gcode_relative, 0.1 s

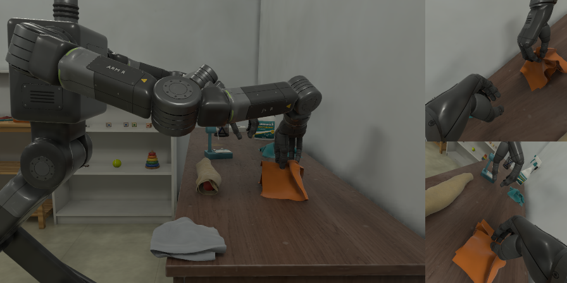R 604 -92 876, 0 1 -100, 4 100 1, 1, tips 16 41 123, 21 57 125, 4 58 125, -12 53 122, -28 54 109. L 523 91 928, 17 -1 -99, -98 7 -17, 18, tips 15 -30 125, 21 -64 126, 4 -63 126, -12 -63 122, -27 -66 109. Base. Camera 375 -996 1108, 4 98 -18, 100 -4 1

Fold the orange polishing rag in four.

T1 G91 G1 X0.0 Y0.3 Z6.7 A0.3 B0.1 C0.0 S0.0
